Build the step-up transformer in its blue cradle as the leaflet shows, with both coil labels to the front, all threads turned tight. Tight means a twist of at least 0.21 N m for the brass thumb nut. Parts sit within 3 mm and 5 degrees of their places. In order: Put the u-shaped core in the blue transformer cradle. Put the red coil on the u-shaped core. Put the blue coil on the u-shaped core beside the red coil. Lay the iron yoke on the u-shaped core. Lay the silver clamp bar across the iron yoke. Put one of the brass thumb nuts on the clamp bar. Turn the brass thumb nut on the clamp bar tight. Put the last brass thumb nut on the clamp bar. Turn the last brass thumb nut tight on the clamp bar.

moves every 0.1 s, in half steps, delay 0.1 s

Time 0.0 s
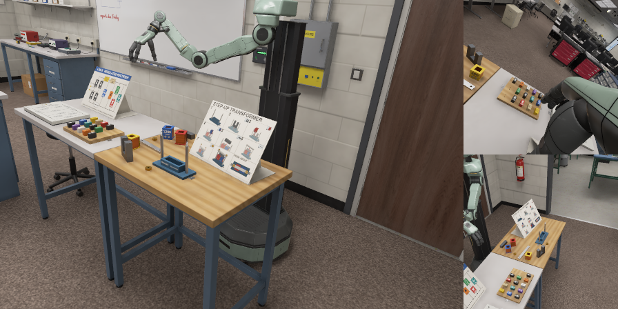C524 R375573752500600500427500432115t519487648i527625649m505626650r484626645e459568759

hold
B500500501
B500500504
B500500508
B500500511
B500500515
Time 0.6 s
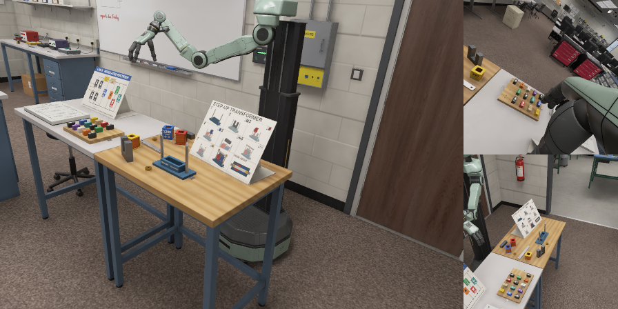C524 R375573750500600500428500431115t519487648i527625649m505626650r484626645e459568758

B500500519
B500500522
R501500498 B500500525
B500500529
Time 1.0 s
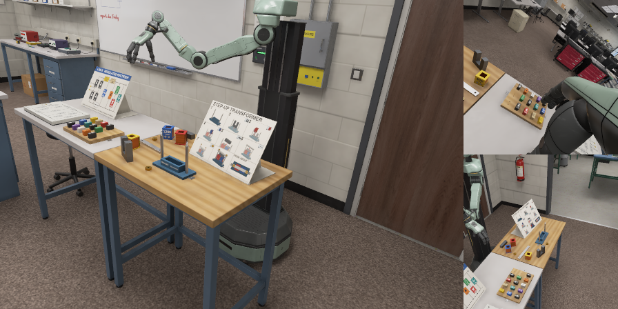C524 R375573740500600500432500427115t519487648i527625649m505626650r484626645e458568752

B500500532
B500500535
B500500539
B500500542
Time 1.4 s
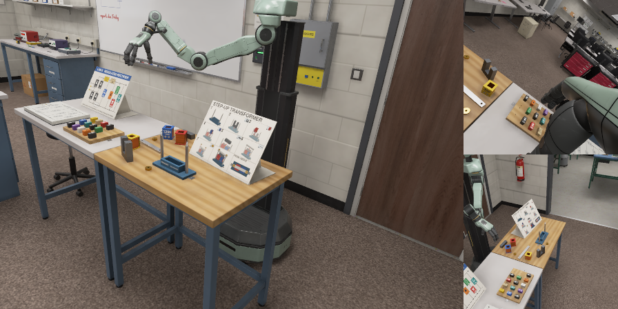C524 R377573721500600500439500420115t519487648i527625649m505626650r484626645e459568742

B500500544
R501498498 B500500547
B500500550
B500500553
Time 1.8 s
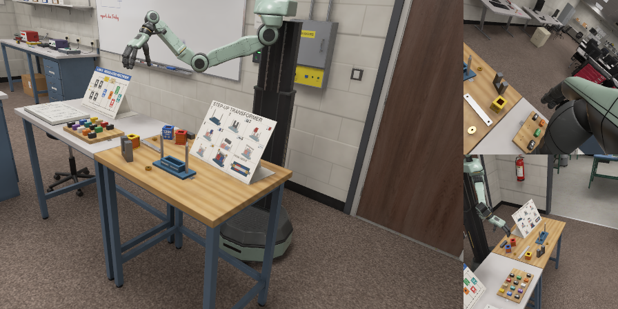C524 R382573696500600500451500413115t519487648i527625649m505626650r484626645e460568727

B500500554
B500500557
R500500500 B500500559
B500500561
